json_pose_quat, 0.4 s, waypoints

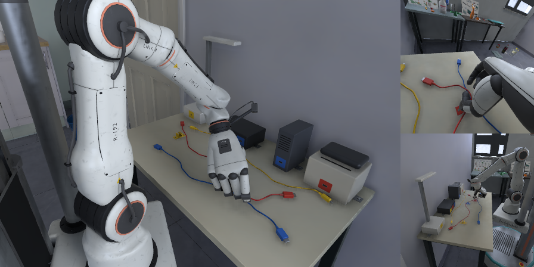R 420 67 23, 31 -11 -94, -32 -95 1, 12, tips 24 43 155, 25 90 156, 9 62 105, -14 57 94, -30 56 84. Base. Camera 117 -435 530, 26 84 -48, 96 -29 2
{"arm": {"position": [0.420, 0.067, 0.023], "rotation": [0.031, 0.972, -0.160, 0.166], "gripper": 0.012, "thumb": [0.024, 0.043, 0.155], "index": [0.025, 0.090, 0.156], "middle": [0.009, 0.062, 0.105], "ring": [-0.014, 0.057, 0.094], "little": [-0.030, 0.056, 0.084]}, "base": [0.000, 0.000, 0.000]}

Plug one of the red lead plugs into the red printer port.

{"arm": {"position": [0.535, 0.047, 0.020], "rotation": [0.003, 0.974, -0.161, 0.157]}}
